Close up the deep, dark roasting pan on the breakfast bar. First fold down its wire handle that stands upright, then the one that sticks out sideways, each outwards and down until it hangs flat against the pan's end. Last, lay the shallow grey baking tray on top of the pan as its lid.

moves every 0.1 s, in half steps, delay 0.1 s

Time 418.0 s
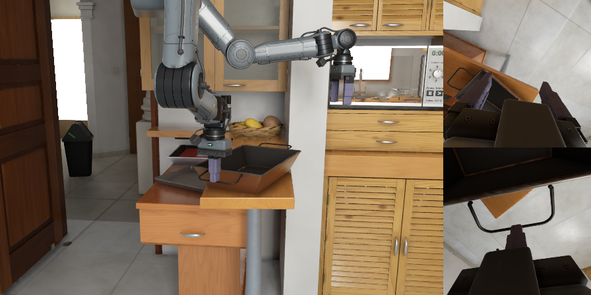C512 R494596562500600500589500454000e478516476 L604540625500600500517500402094e514498619

R514552527
R520534542
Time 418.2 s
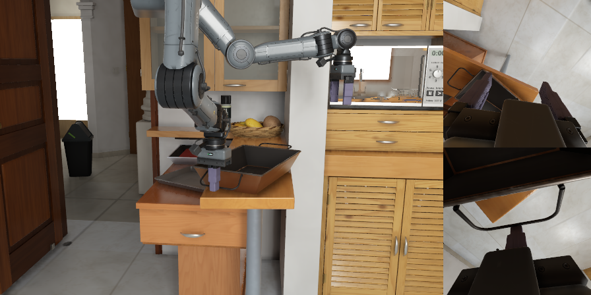C512 R494603563500600500589500455000e478516479 L604540625500600500517500402094e514498619

R522518547
R521506543
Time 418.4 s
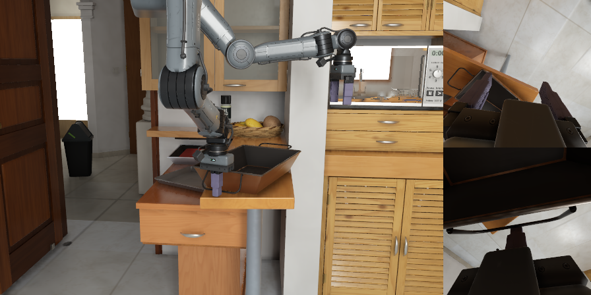C512 R496607567500600500589500455000e479517485 L604540625500600500517500402094e514498619

R517500534
R508500516
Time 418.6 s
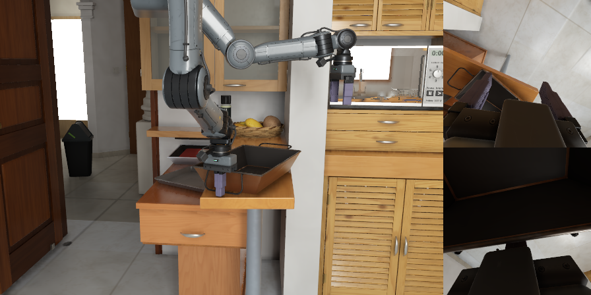C512 R498608572500600500589500454000e480517490 L604540625500600500517500402094e514498619

hold
hold
